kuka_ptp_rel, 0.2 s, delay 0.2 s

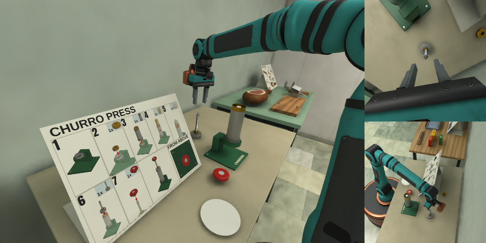R joints 12 2 97 0 80 -2, 668 -132 197, 0 0 -100, 18 98 0, 44. Base. Camera 122 420 435, 70 -58 -41, -62 -79 5

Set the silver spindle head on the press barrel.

PTP_REL {A1 -0.03, A2 0.00, A3 0.20, A4 0.00, A5 -0.21, A6 0.03}
